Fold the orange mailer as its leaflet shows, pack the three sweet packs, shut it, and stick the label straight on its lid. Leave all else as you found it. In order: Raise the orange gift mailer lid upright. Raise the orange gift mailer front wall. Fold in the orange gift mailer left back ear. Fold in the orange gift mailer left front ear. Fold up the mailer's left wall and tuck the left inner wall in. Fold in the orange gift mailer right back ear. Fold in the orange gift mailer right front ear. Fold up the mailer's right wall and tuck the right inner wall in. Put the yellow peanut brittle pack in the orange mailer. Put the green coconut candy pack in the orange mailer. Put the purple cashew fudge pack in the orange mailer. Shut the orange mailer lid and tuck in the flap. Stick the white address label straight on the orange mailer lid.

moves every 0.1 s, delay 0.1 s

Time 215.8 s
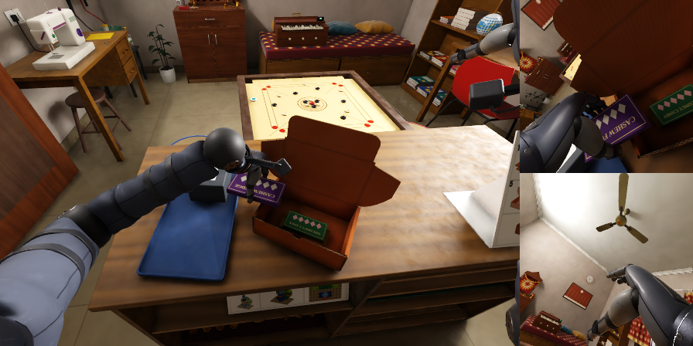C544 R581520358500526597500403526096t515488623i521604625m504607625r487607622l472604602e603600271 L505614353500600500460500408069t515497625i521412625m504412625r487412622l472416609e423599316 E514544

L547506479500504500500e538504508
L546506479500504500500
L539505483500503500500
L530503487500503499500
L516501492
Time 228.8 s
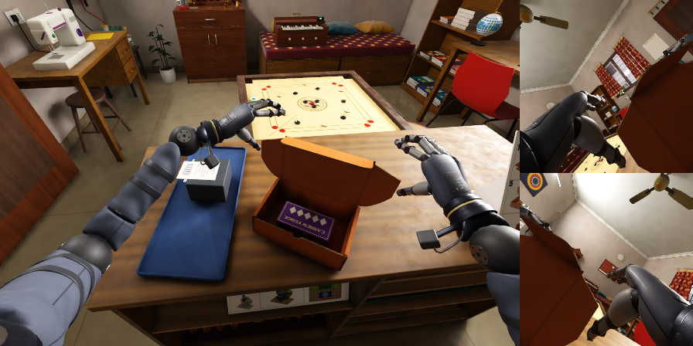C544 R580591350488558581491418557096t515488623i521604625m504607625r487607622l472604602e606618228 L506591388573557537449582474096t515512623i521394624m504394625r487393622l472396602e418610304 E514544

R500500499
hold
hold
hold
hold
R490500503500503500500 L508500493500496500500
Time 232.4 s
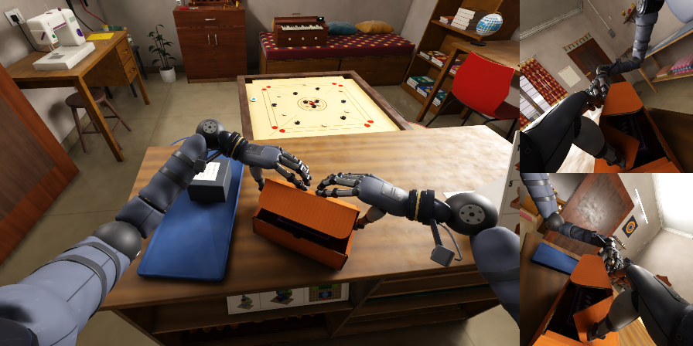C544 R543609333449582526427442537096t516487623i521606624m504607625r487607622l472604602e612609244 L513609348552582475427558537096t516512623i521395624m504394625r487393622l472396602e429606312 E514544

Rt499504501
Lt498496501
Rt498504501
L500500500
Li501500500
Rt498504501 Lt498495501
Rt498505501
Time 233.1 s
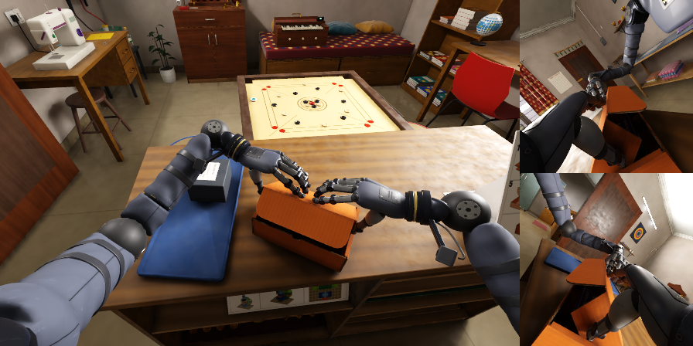C544 R543610332447582523425442533096t516488623i521606624m504607625r487607622l472604602e611610245 L513610347550582471429558541096t516512623i521395624m504394625r487393622l472396602e430606313 E514544

Lt498495501
Rt498505501 L500500499500500500500t498495501
Rt498505501 Lt498496500
Rt498504500i501499500 Lt498497500
hold
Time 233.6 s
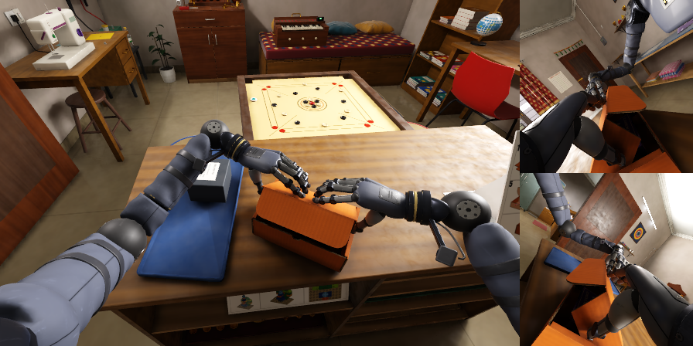C544 R543610332447582523425442533096t515489623i521606624m504607625r487607622l472604602e611610245 L513610347550582471429558540096t515510623i521394624m504394625r487393622l472396602e430606312 E514544

Rt498503500
R501499501i501498501 L500499501
R509493505 L499493510
R519486510 L498486521500500501500
R527485509500500499500 L498480522501497503500i501502501
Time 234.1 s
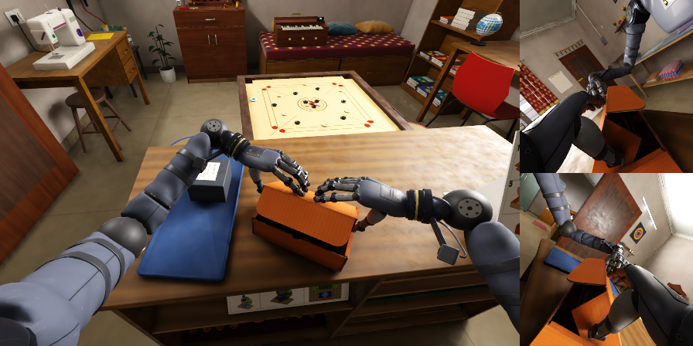C544 R547607334447582523425442533096t514491623i522606624m504607625r487607622l472604602e613608247 L512607352550582471429557540096t514509623i522394624m504394625r487393622l472396602e432603316 E514544

R533487504499501497500t500498501 L499476518502493505500t500502501i500501500
R539490494498502496500t501496500i500499500 L499475509503489508500t501503500i499500500
R543494485497503495500i499500500 L500476500504487509500t501503500
R541501479497503493500 L501477496504486510500t501502500i500497499
R535508476497503493500i499501500 L501477496503485510500
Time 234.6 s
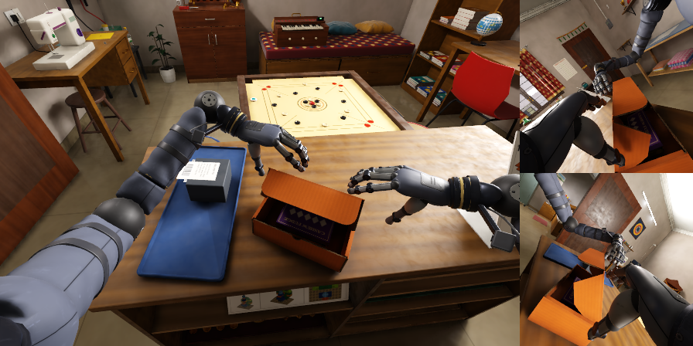C544 R566603331454586523423449538096t514488623i521605624m504607625r487607622l472604602e621600240 L512596357543589484416546529096t515512623i521395625m504394625r487393622l472396602e428596319 E514544

R516520473497502494500 L502479492503485509500
R495530473497500495500 L504481486503486509500
R487530476498500496500 L505483478502486509500
R489524482499500497500 L507485472500485509500e491487504
R493514490499500498500 L508487471500486509500
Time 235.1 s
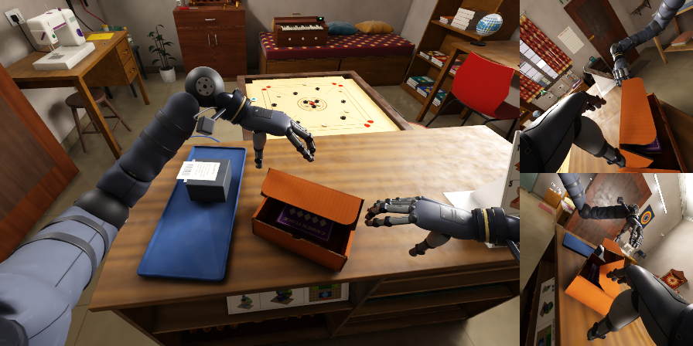C544 R569617317463591519419458542096t515488623i521605625m504607625r487607622l472604602e624599225 L514585348526596499404526503096t515512623i521394624m504394625r487393622l472396602e422590321 E514544

L507490474500489508500
L504494485500493504500
R500500500 L502498495
L500500500499500500500
hold
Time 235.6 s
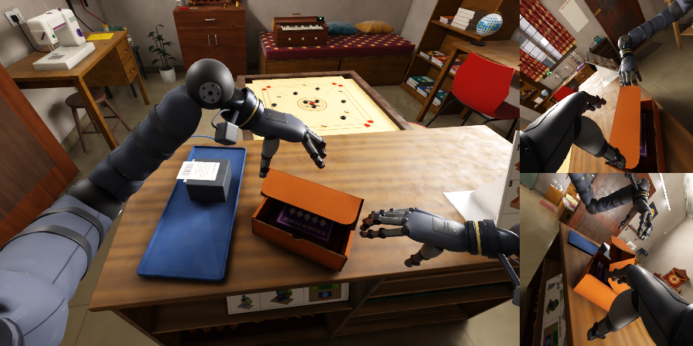C544 R568618316464591519419459542096t515488623i521605625m504607625r487607622l472604602e624599224 L515582341519598502402519492096t515512623i521394624m504394625r487393622l472396602e422587322 E514544

L500500500
hold
hold
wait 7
R496511502
R493522504 L501502500500499501500
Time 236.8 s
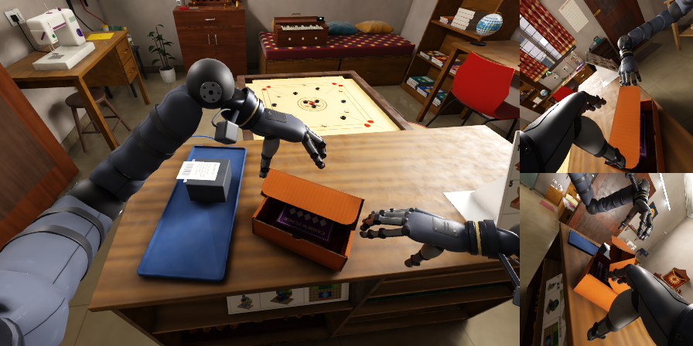C544 R568620316464591519419459542096t515488623i521605625m504607625r487607622l472604602e623600225 L515582341519598501402519492096t515512623i521394624m504394625r487393622l472396602e422587322 E514544

R495522504 L505511500500495504500
R498517502 L510520500499492506500
R499515500 L509524499499493506500
R499513500 L504525498500495504500
R499511500m500497501 L500525498500497501500
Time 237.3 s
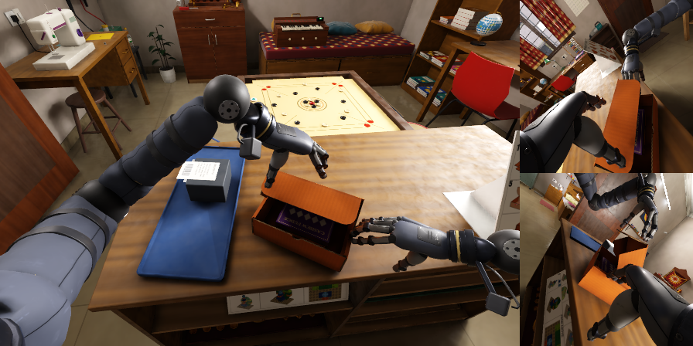C544 R566628318463591520419458542096t515488623i521605625m504610624r487607622l472604602e620604225 L518592340510599502402511482096t515512623i521394624m504394625r487393622l472396602e424590322 E514544

L498525499500499499500
Rm500493502 L497525500500500498500
L498524500500502497500
Ri500502499m500492503 L500522500501507493500
Rm500491503 L500521501501512490500t498499500i500502501
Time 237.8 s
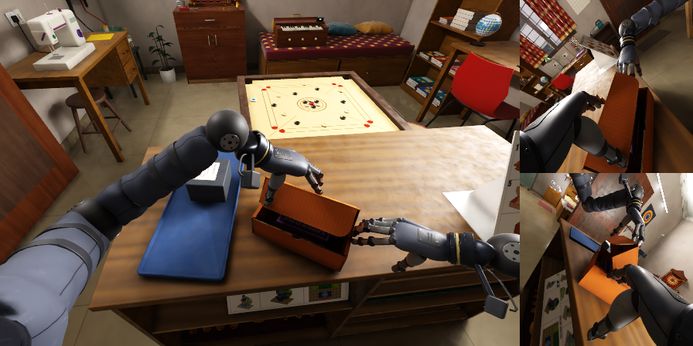C544 R566629318462590521420456541096t515488623i521604625m504611623r487607622l472604602e619605224 L518604340517599502403517485096t517514623i521393624m504394625r487393622l472396602e419598316 E514544

Rm500490503 L499520500501513491500
Rm500490503 L499519499501512494500t496498501
Ri501505498m500490503 L499519496500511497500i501503501
Ri501506498m500489504 L499518494500510499500t495497501
L498515492500507503500t494497501i502503501
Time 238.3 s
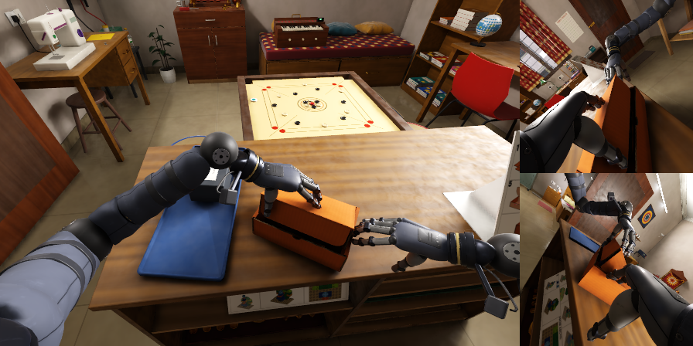C544 R566628318461590522420456541096t515488623i521606624m504609625r487607622l472604602e620605224 L518614337528596499404528505096t517513623i518394624m504394625r487393622l472396602e415603310 E514544

Ri500505498m500488504 L498512490500504506500i503502501
Ri499500500 L496509487500499509500t495497500i504503501
Ri500498501m500488503 L495508487501495509500i504504502
L495513492500494505500t500501500i504504502
Rm500487502 L497518499500496500500t503502500
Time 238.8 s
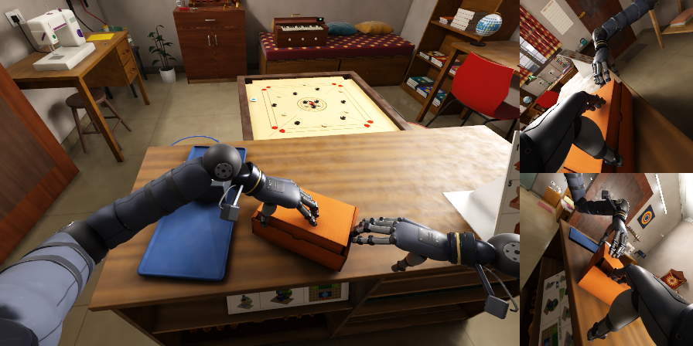C544 R566628318461590522420456541096t515488623i521606624m504609625r487607622l472604602e619605224 L515619331517599500401517500096t512510623i522394624m504393625r487393622l472396602e413603309 E514544

Rm500486502 L498521502500497497500
Rm500486502 L498520503500497497500
Rm500486502 L498513503i499500500m500501500
Rm500485502 L499506502500499500500
Li498499500m500503501
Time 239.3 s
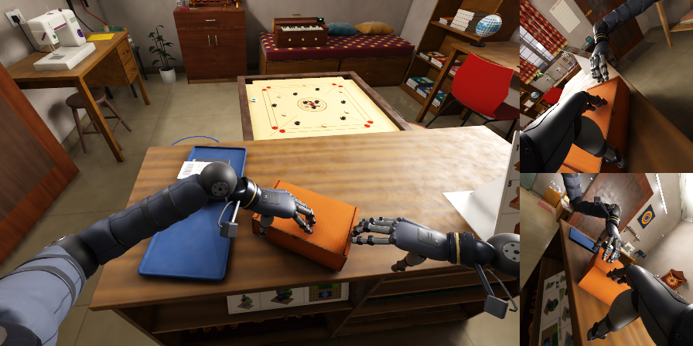C544 R566628318461590522420456541096t515488623i521606624m504608625r487607622l472604602e620605224 L515626331523597502403523496096t515512623i523396625m504391624r487393622l472396602e411607304 E514544

Li498499500m500504501
L500501503i498499500m500505501
Rm501485503 L500486503i498500500
R500507500 L500468503m499506502
R500496500m500484503 L500453502i500499500m499500501
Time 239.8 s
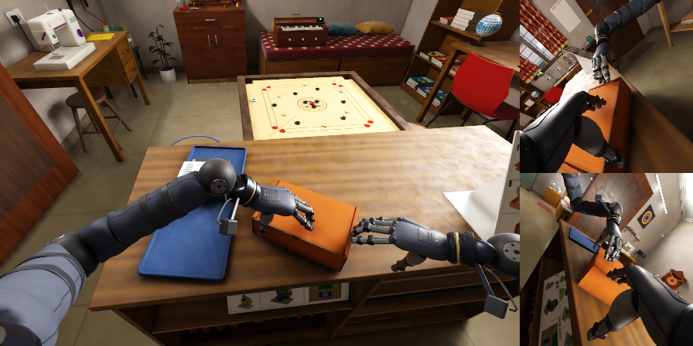C544 R566628318462590521420456541096t515488623i521606624m504607625r487607622l472604602e620605224 L515616331521598501402521496096t515512623i521395624m504396626r487393622l472396602e411604306 E514544

R500485500 L495450502500499500500t500496501i500503501m500502500r500504500l500503502
R505477503497499496500 L479462506502496499500t500492502i500502500m500500499
R511473508497500496500m500507499 L461478511504494498500t500494501i500503500m500501499
R520479517497500493500m500513498 L451489513505493497500t500496500i500502500m500504500r500504500l500504502
R528486525496500491500 L448494514506492497500t500496500i500504499m500509500r500508500
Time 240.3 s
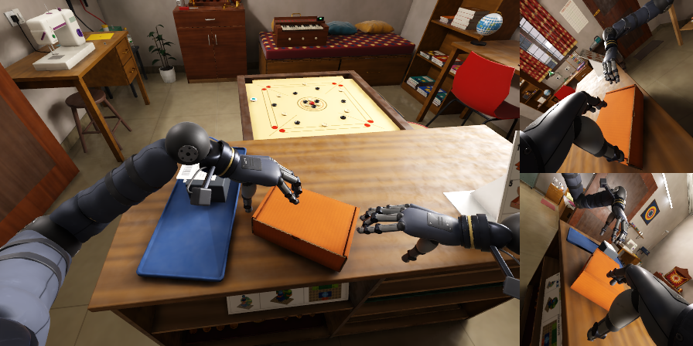C544 R573617323470594516416466543096t515488623i521606624m504603626r487607622l472604602e623599231 L497601337524597510404525488087t515504624i520403627m504399625r487399622l472401605e400595305 E514544

R528490524496500492500m500506499 L448497514506491497500t500496500i500504499m500505500r500504500
R522493518496500494500 L449497515506492497500t500495500i501506498m500507500r500506500l500505502
R512496509 L450497516506493496500t500496500i501501499l500507503
L451499519505495494500t500496500i500503500m500508500r500507500l500506503
R500500500 L453502526505500491500t500496500i500506500m500505500r500504500l500507502
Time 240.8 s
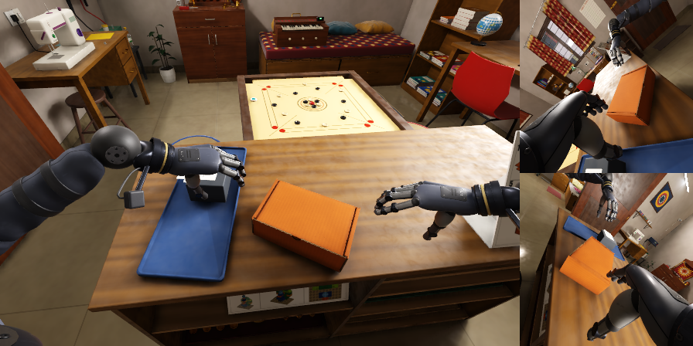C544 R581614329477597512414474544096t515488623i521606624m504606626r487607622l472604602e624596241 L472600345530593523408534479074t515498625i521409625m504409625r487408622l472408608e376582284 E514544

L456505533505504489500t500492500i500509500m500505500r500507500l500506501e493505480
L458507536505505488500t500496500i500505500m500505500r500504500l500503500
L458507537504506487500t500493500i500505500m500505500r500507500l500503499
L458506536504506487500t500496500i500505500m500505500l499503498
L459506536505506487500t500493500i500505500m500505500r500508500l499505498
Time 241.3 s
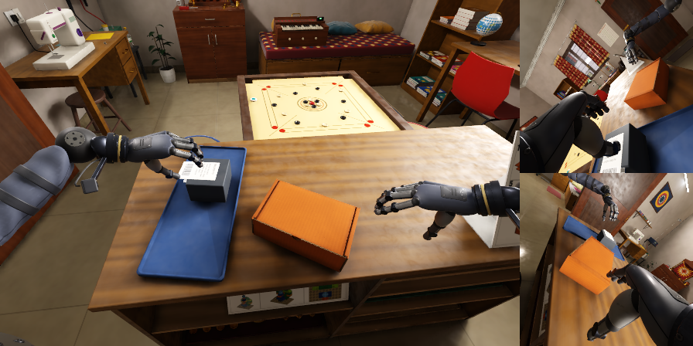C544 R581614329477597512414474544096t515488623i521606624m504606626r487607622l472604602e624596241 L449602365553581526418557491055t515489625i521419625m504417625r487417622l473419610e379592280 E514544

L460507536505506487500t500496500i500505500m500505500l499501499
L462507535505506487500t500493500i500505500m500505500r500505500l500505500
L468506530504506489500t500496500i500505500m500505500r500506500
L476504523503505493500t500496500i500504500m500505500
L488501512502503497500t500499500i500501500m500501500
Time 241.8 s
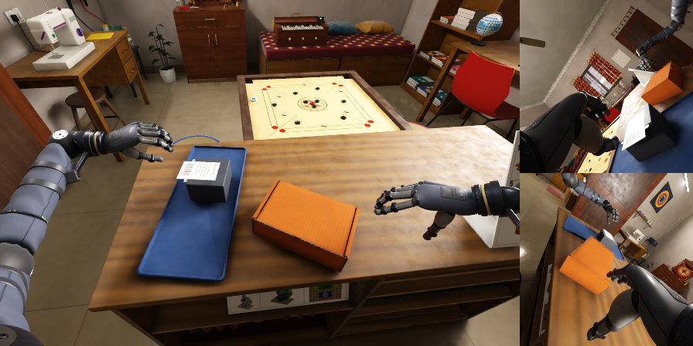C544 R581615329477597512414474544096t515488623i521606624m504606626r487607622l472604602e624596241 L430604382572564527433574504040t515482625i521427625m504426625r487427622l472426609e392596297 E514544

Lt500490498i500505499m500502499
L501500500t500497500i500501500m500502500
Lt500494499i500504500m500503500
L501503500499500499500t500502500i500499500m500499500
L502518500499500495500t500502500i500499500m500501500
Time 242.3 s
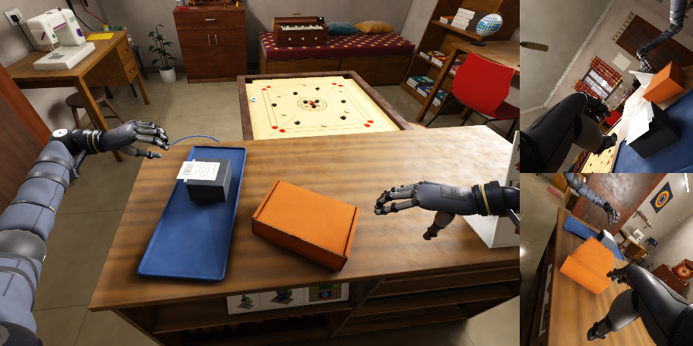C544 R581615329477597512414474544096t515488623i521606624m504606626r487607622l472604602e624596241 L430605383573563526434575504031t515475624i521431625m504428625r488428622l472426609e394596299 E514544

L503533500500500492500t500502501i500499500m500500501r500502500l500501500
L507536500500500492500t500496500i500503500m500502500
L511530500499500494500t500499500i500501500m500502500l500502500
L515520499t500496499i500502500m500503499e508507501
L517511498t500501500i500499500m500501500r500501500l500502500e503507497
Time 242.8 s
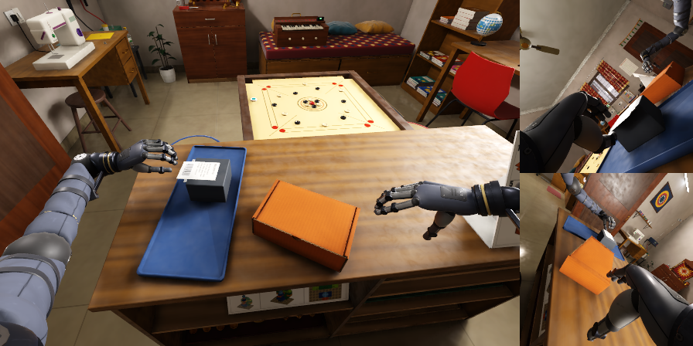C544 R581615329477597512414474544096t515488623i521606624m504606626r487607622l472604602e624596241 L435620383580555525443582504029t515475624i521431625m504430625r488429622l472428609e401602301 E514544

L517505498t500496500i500502500e502508495
L516502499t500502500i500499500e502507495
L510500499t500497500i500502500m500501500
Lt500502500i500499500
hold
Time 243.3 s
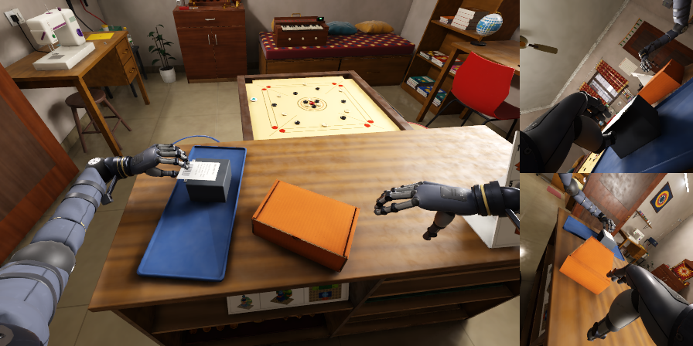C544 R581615329477597512414474544096t515488623i521606624m504606626r487607622l472604602e623596241 L441622382580555525442582504028t515474624i521431625m504431625r488430622l472429609e402605299 E514544

Lt500498500i500503500m500504500r500505500l500504500
Li500504500m500505500r500506500l500505500
Li500504500m500505500r500506500l500505500
Lt500497500i500504500m500505500r500506500l500505500
Li500504500m500505500r500506500l500505500
Lt500497500i500505500m500505500r500506499l500505500
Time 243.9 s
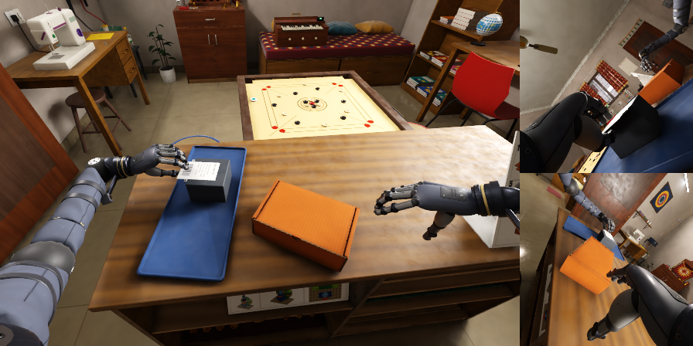C544 R581615329477597512414474544096t515488623i521606624m504606626r487607622l472604602e623596241 L441622382580555525442582504017t516470624i521438625m504439625r488440622l472437609e402605299 E514544

Lt499497500i500505500m500505500r500506499l500505500
Lt499497500i500505500m500505500r500506500l501505500
Lt500497500i500505500m500505500l501505500
Lt500496501i500505500m500505500r500503500l500505500
Li500505500m500504500r500502500l500504500
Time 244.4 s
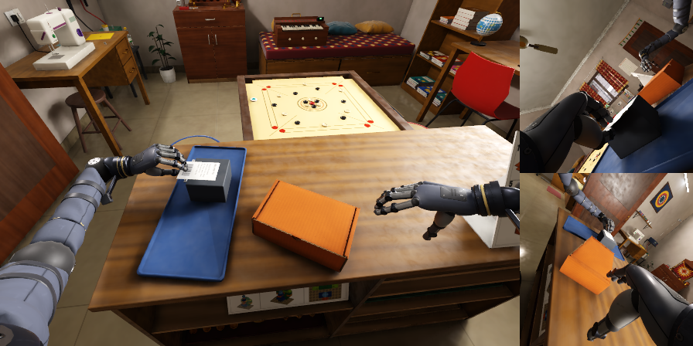C544 R581615329477597512414474544096t515488623i521606624m504606626r487607622l472604602e623596241 L441622382580555525442582504006t515466624i521444625m504446626r488447622l473444609e402605299 E514544

Lt500495500i500502500
Lt500492499i500500499
Lt501493498i500504499m500502499r500504500l500504500
Lt501488496i499509497m500504498
Lt502484494i499512496m500507497
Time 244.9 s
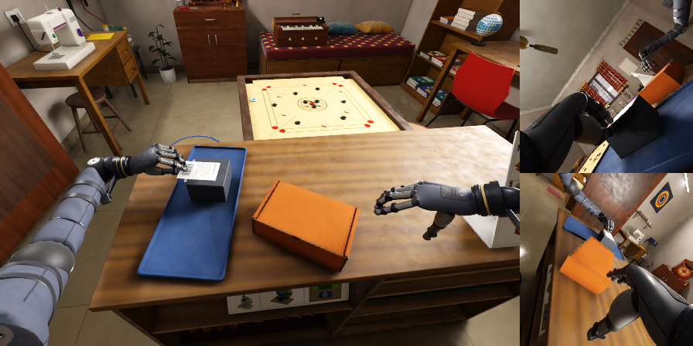C544 R581615329477597512414474544096t515488623i521606624m504606626r487607622l472604602e623596241 L441621382580555525443582504001t515463625i521446626m504448626r487452622l472450609e402604299 E514544

Lt502483493i499512495m501507496
L500502501500500500500
Lt502485494m501507496r501503498
L500503500t501486495
hold
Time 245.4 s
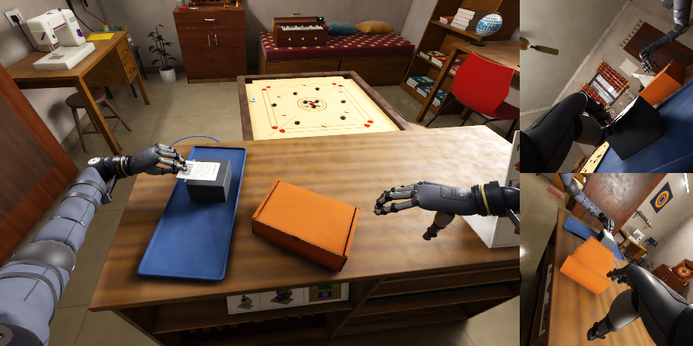C544 R581615329477596512414474544096t515488623i521606624m504606626r487607622l472604602e623596241 L441621382580554526443582504000t515461624i521447626m504448625r488453621l472451609e402604299 E514544

L500501500r500501500
L501495500
R500500500 L503489500
L506483500t501488496i499509497
L509478499t501490497i499506498m500504498r500502499
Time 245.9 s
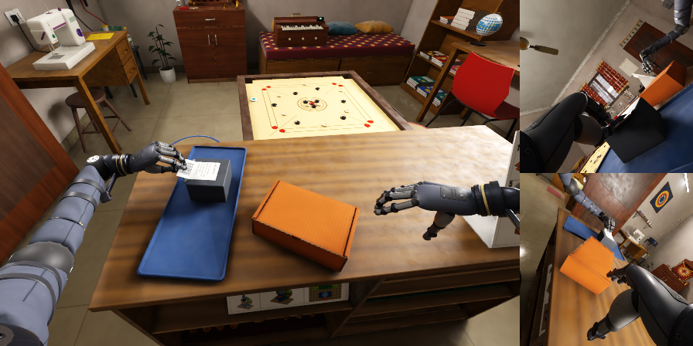C544 R581615329477597512414474544096t515488623i521606624m504606626r487607622l472604602e624596241 L442618382580555526443582504000t515460624i521449625m504450625r488453621l472451609e401604298 E514544

L513475499i499505498
L516473499
L515467499500500499500t502491497
L515462498500500498500e493495498
L521464492500497497500
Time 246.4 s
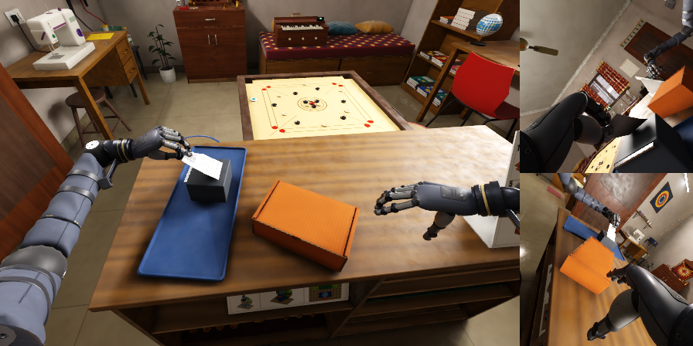C544 R581615329477597512414474544096t515488623i521606624m504606626r487607622l472604602e623596241 L449602382580554525443582504000t515460624i521449625m504450625r488455621l472451609e398603296 E514544

L530471485501494496500t502490497
L539484478501491496500t502489496i500507497m500506497
L545496473501489497500t502487495i500508497
L547501471501489497500t502486495e499519468
L548501471501489497500t501489496e499514473
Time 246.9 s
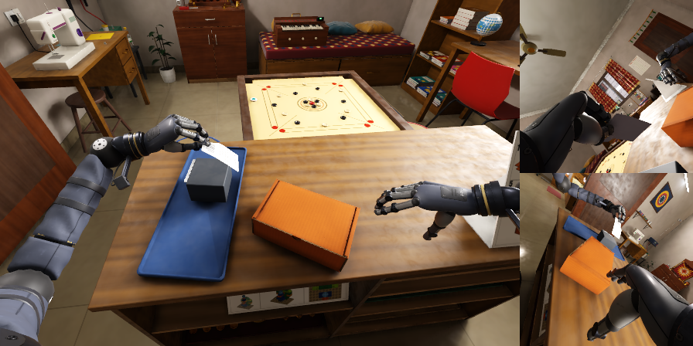C544 R581615329477597512414474544096t515488623i521606624m504606626r487607622l472604602e623596241 L469592371578550538447585497000t515460624i522449625m503450625r488455621l472451609e396612282 E514544

L548501472501488497500t501491497i499507497m501505497e500511478
L546501473502488498500t501489496e498505484
L532501480502490498500t502487495i498508496m501506497e495499492
L518501489501493498500
L512501493500495499500t501489496i499508497
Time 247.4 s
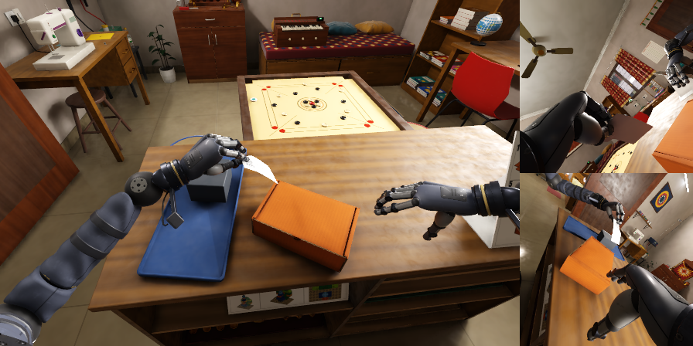C544 R581615329477596512414474544096t515488623i521606624m504606626r487607622l472604602e623596241 L490593359571546554452587488000t515460624i521449625m504450625r488455621l472451609e393613276 E514544

L515499493501496499500t501492498i500507498m500505498e480471518
L515499492501495499500e472452529
L511501493500494499500e478452529
L513501491500492498500t501488496i499507497m501505497e492468525
L522505487500487498500t502487495i499508496
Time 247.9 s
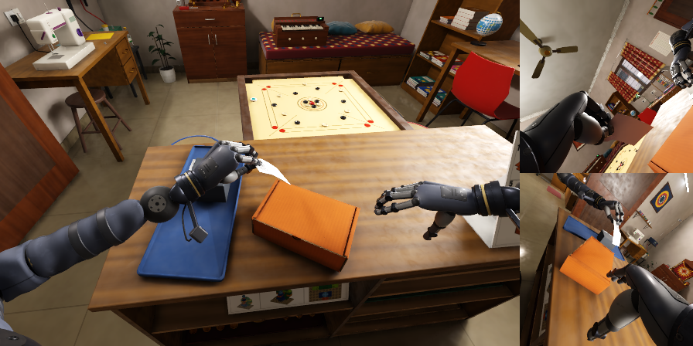C544 R581615329477597512414474544096t515488623i521606624m504606626r487607622l472604602e624596241 L499593354565543562457589484000t515460624i521449625m503450625r488455621l472451609e384594288 E514544

L530508483500482499500t502486494i499509496
L534508480500480500500m501506497
L535507480500481500500t501487495
L534506480501481499500
L533506481501480499500t501491497i500507497m500505497
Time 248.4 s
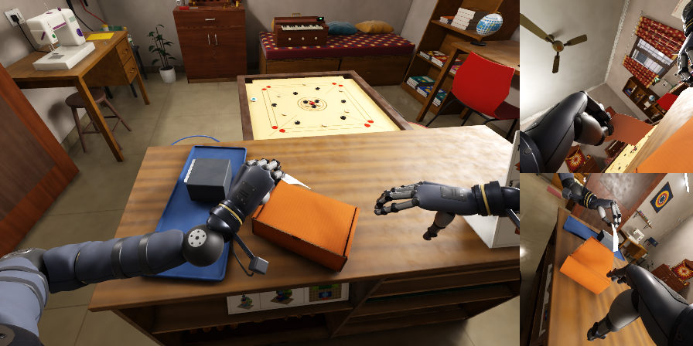C544 R581615329477597512414474544096t515488623i521606624m504606626r487607622l472604602e623596241 L515596345541542581467590471000t515460624i520449625m505450625r488455621l472451609e407612295 E514544

L534506481501480499500t501492497
L533505482501481499500i500506497
L531505483500483498500i499506498m500504498
L524503486500487498500t501489497
L512502492t501491498
